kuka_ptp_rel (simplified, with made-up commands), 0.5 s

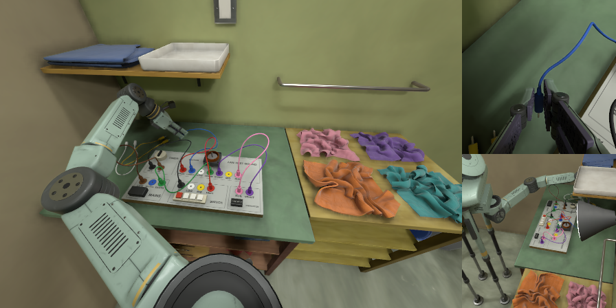R joints -52 93 79 63 65 83 57, 877 107 81, 20 -50 -84, -93 -36 0, 13. Torso joints 559. Base. Camera 237 -15 513, 72 -13 -69, -18 -98 0

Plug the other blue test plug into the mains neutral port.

PTP_REL {A1 -24.60, A2 2.99, A3 -1.51, A4 43.20, A5 12.11, A6 -31.70, A7 -49.06}
GRIP(11.3)
